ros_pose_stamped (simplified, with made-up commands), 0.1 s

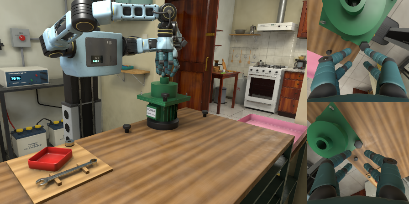R 525 0 1152, -1 -1 -100, 76 -65 0, 28, tips 19 -22 131, 19 22 131, -19 22 131, -19 -22 131. L 412 186 1114, 1 0 -100, -91 -41 -1, 28, tips 19 22 131, 19 -22 131, -19 -22 131, -19 22 131. Base. Camera 1072 -701 1253, -63 74 -25, 76 65 3
right_pose: {position: {x: 0.5254, y: -0.0003, z: 1.1524}, orientation: {x: 0.909, y: 0.417, z: -0.004, w: 0.001}}
right_gripper: {position: 0.0282}
right_thumb: {thumb_x: 0.0187, thumb_y: -0.0220, thumb_z: 0.1313}
right_index: {index_x: 0.0186, index_y: 0.0224, index_z: 0.1310}
right_middle: {middle_x: -0.0186, middle_y: 0.0224, middle_z: 0.1308}
right_ring: {ring_x: -0.0186, ring_y: -0.0224, ring_z: 0.1309}
left_pose: {position: {x: 0.4115, y: 0.1862, z: 1.1142}, orientation: {x: -0.841, y: 0.542, z: -0.005, w: 0.002}}
left_gripper: {position: 0.0277}
left_thumb: {thumb_x: 0.0187, thumb_y: 0.0216, thumb_z: 0.1306}
left_index: {index_x: 0.0186, index_y: -0.0222, index_z: 0.1308}
left_middle: {middle_x: -0.0186, middle_y: -0.0220, middle_z: 0.1308}
left_ring: {ring_x: -0.0186, ring_y: 0.0222, ring_z: 0.1309}
base: {forward: 0.0000, left: 0.0000, turn_left: 0.000}

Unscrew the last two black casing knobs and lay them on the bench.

right_pose: {position: {x: 0.5348, y: 0.0091, z: 1.1179}, orientation: {x: 0.974, y: 0.227, z: -0.001, w: 0.002}}
right_gripper: {position: 0.0284}
right_thumb: {thumb_x: 0.0183, thumb_y: -0.0227, thumb_z: 0.1310}
right_index: {index_x: 0.0186, index_y: 0.0230, index_z: 0.1307}
right_middle: {middle_x: -0.0186, middle_y: 0.0231, middle_z: 0.1305}
right_ring: {ring_x: -0.0186, ring_y: -0.0221, ring_z: 0.1308}
left_pose: {position: {x: 0.3956, y: 0.1684, z: 1.1156}, orientation: {x: -0.691, y: 0.723, z: 0.000, w: 0.002}}
left_gripper: {position: 0.0280}
left_thumb: {thumb_x: 0.0189, thumb_y: 0.0223, thumb_z: 0.1304}
left_index: {index_x: 0.0186, index_y: -0.0226, index_z: 0.1309}
left_middle: {middle_x: -0.0186, middle_y: -0.0229, middle_z: 0.1312}
left_ring: {ring_x: -0.0186, ring_y: 0.0222, ring_z: 0.1310}
